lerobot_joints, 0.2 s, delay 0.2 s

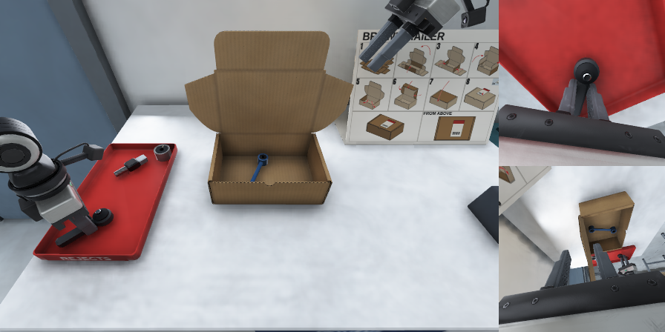R joints 110 32 -105 41 -46 95 -78, 581 -242 1060, 0 50 -87, -100 0 0, 38. L joints 63 77 -74 120 80 -83 -3, 352 330 821, 0 0 -100, -71 -71 0, 18. Torso joints 346. Base. Head 0 45. Camera 121 0 1222, 70 0 -71, 0 -100 0
{"right_j1.pos": 110.0, "right_j2.pos": 32.3, "right_j3.pos": -104.6, "right_j4.pos": 41.0, "right_j5.pos": -46.4, "right_j6.pos": 94.8, "right_j7.pos": -78.0, "right_grip.pos": 35, "left_j1.pos": 62.7, "left_j2.pos": 77.2, "left_j3.pos": -74.2, "left_j4.pos": 119.7, "left_j5.pos": 79.5, "left_j6.pos": -83.4, "left_j7.pos": -2.8, "left_grip.pos": 16, "t1.pos": 346.4, "forward.pos": 0.0, "left.pos": 0.0, "turn_left.pos": 0.0, "pan.pos": 0.1, "tilt.pos": 45.2}

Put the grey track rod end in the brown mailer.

{"right_j1.pos": 110.0, "right_j2.pos": 32.1, "right_j3.pos": -104.6, "right_j4.pos": 40.7, "right_j5.pos": -46.4, "right_j6.pos": 95.0, "right_j7.pos": -78.1, "right_grip.pos": 35, "left_j1.pos": 73.9, "left_j2.pos": 75.8, "left_j3.pos": -71.8, "left_j4.pos": 122.9, "left_j5.pos": 88.1, "left_j6.pos": -94.3, "left_j7.pos": 1.6, "left_grip.pos": 0, "t1.pos": 345.6, "forward.pos": 0.1, "left.pos": 0.0, "turn_left.pos": 0.0, "pan.pos": 0.1, "tilt.pos": 45.2}
